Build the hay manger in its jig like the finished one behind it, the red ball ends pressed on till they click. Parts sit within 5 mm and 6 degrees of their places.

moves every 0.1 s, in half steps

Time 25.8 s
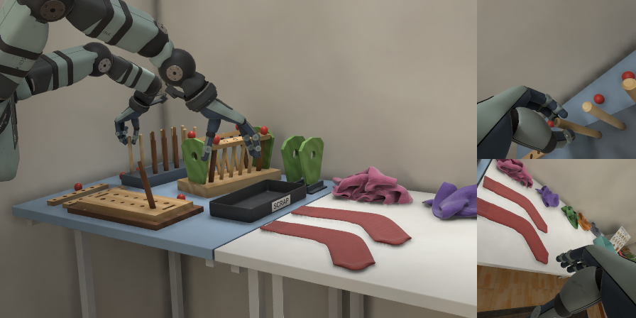C512 R493570581500600500597500526081t513490603i518589604m503590605r489590602e423493531 L410598782501600499593499464013t513475605i520449605m506452606r491466555e403530710

Lt500495500i500505500m500506499
Lt500495500i500505500m500506499
Lt500495500i500505500
Lt500498499i499502499m500501499
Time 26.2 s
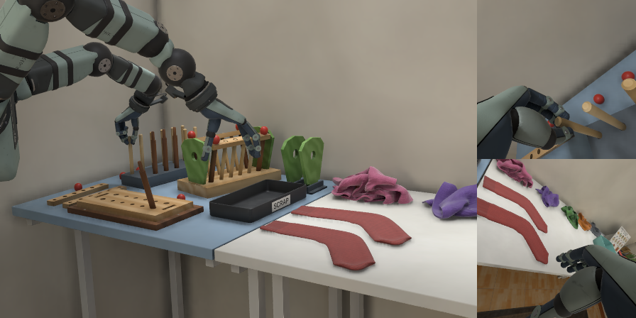C512 R493570581500600500597500526081t513490603i518589604m503590605r489590602e423493531 L410598782501600499593499464005t513472605i521453606m506457605r491466555e403530710

Lt500494498i499503499m499501499r500500499
Lt501493497i499503498m499501499r500500497
Lt501492498i499504499m499503500
Li499505498m500503499
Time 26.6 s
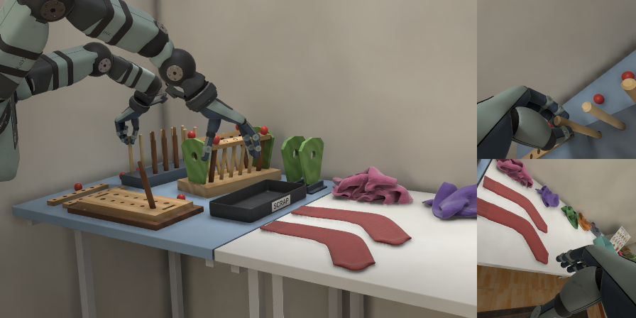C512 R493570581500600500597500526081t513490603i518589604m503590605r489590602e423493531 L410598782501600499593499464003t513471604i520452606m505458605r491466553e403530710

Lt501496500m500501500r500500498
Lt500496499
Lr500499498
L498500494i499504499
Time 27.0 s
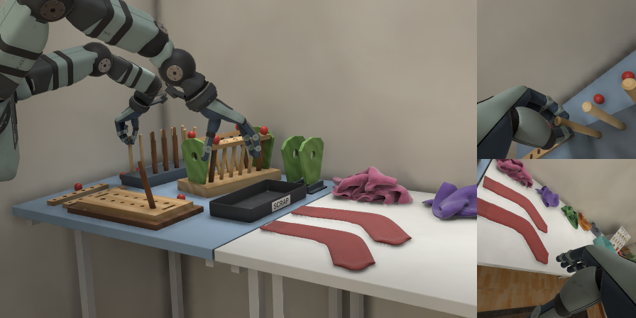C512 R493570581500600500597500526081t513490603i518589604m503590605r489590602e423493531 L410598782500600499593499464003t512471604i520452605m505458605r491465551e403530710

hold
hold
L498500497
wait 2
L498480497t502494499i499506498
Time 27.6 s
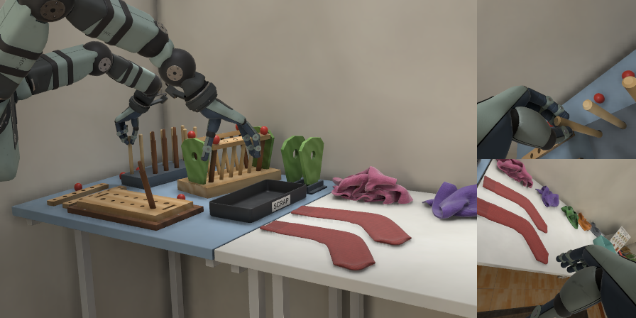C512 R493570581500600500597500526081t513490603i518589604m503590605r489590602e423493531 L410598782500600499593499464003t512471604i520452606m505458605r491465550e403530709

L498460497t502493498
L497446495i498507498m500501500r500500499
L498440487
L504446456502498499500r500499498
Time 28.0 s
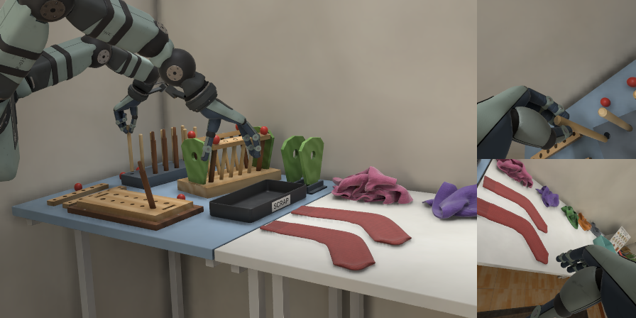C512 R493570581500600500597500526081t513490603i518589604m503590605r489590602e423493531 L410588781501600499593499464003t512470604i520452606m505458605r491465550e403523707

L508460424505494497500
L512478402505492497500t502492498m500501499
L512494394505492497500i499508497e498430441
L511502393507492495500t502490497m500502499r500500499
